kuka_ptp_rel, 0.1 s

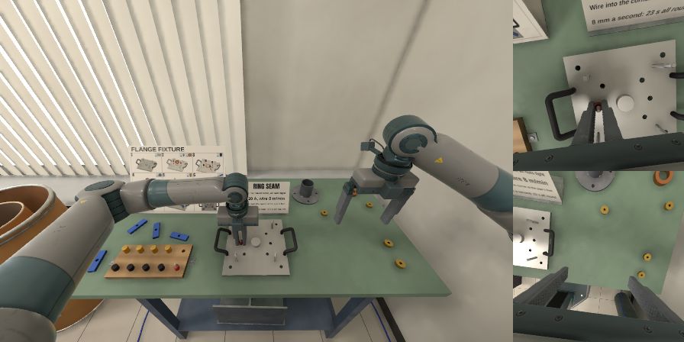R joints 71 55 -50 127 -84 115 -111, 468 -307 352, 0 0 -100, 0 -100 0, 128. L joints 75 25 -86 114 76 -93 88, 507 57 176, 0 0 -100, 0 -100 0, 14. Torso joints 715. Base. Head 0 35. Camera 144 -1 756, 81 0 -58, 0 -100 0

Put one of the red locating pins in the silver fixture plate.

L: PTP_REL {A1 -0.07, A2 -0.04, A3 -0.05, A4 -0.16, A5 0.03, A6 0.02, A7 -0.11}
L: GRIP(29.4)
